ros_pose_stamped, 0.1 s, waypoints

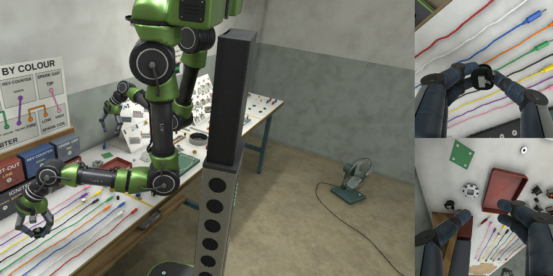R 529 -308 184, -1 28 -96, -100 0 0, 38, tips 0 -28 145, 12 27 147, -12 27 146. L 429 365 122, 0 0 -100, 81 59 0, 15, tips 0 16 144, 12 -15 146, -12 -15 145. Base. Camera -235 1022 914, 17 -88 -45, -97 -23 9
right_pose: {position: {x: 0.5288, y: -0.3079, z: 0.1844}, orientation: {x: -0.702, y: 0.699, z: 0.100, w: 0.097}}
right_gripper: {position: 0.0377}
right_thumb: {thumb_x: 0.0000, thumb_y: -0.0275, thumb_z: 0.1450}
right_index: {index_x: 0.0115, index_y: 0.0272, index_z: 0.1469}
right_middle: {middle_x: -0.0115, middle_y: 0.0274, middle_z: 0.1465}
left_pose: {position: {x: 0.4294, y: 0.3652, z: 0.1215}, orientation: {x: -0.452, y: -0.892, z: 0.000, w: 0.001}}
left_gripper: {position: 0.0148}
left_thumb: {thumb_x: 0.0000, thumb_y: 0.0165, thumb_z: 0.1441}
left_index: {index_x: 0.0115, index_y: -0.0154, index_z: 0.1457}
left_middle: {middle_x: -0.0115, middle_y: -0.0155, middle_z: 0.1455}
base: {forward: 0.0000, left: 0.0000, turn_left: 0.000}

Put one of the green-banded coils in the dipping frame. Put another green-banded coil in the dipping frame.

right_pose: {position: {x: 0.5292, y: -0.3094, z: 0.1838}, orientation: {x: -0.702, y: 0.698, z: 0.100, w: 0.095}}
right_gripper: {position: 0.0384}
right_thumb: {thumb_x: 0.0000, thumb_y: -0.0278, thumb_z: 0.1451}
right_index: {index_x: 0.0115, index_y: 0.0276, index_z: 0.1470}
right_middle: {middle_x: -0.0115, middle_y: 0.0270, middle_z: 0.1464}
left_pose: {position: {x: 0.4298, y: 0.3639, z: 0.1221}, orientation: {x: -0.452, y: -0.892, z: -0.001, w: 0.001}}
left_gripper: {position: 0.0003}
left_thumb: {thumb_x: 0.0000, thumb_y: 0.0070, thumb_z: 0.1406}
left_index: {index_x: 0.0115, index_y: -0.0083, index_z: 0.1434}
left_middle: {middle_x: -0.0115, middle_y: -0.0064, middle_z: 0.1423}
base: {forward: 0.0223, left: 0.0610, turn_left: 0.037}
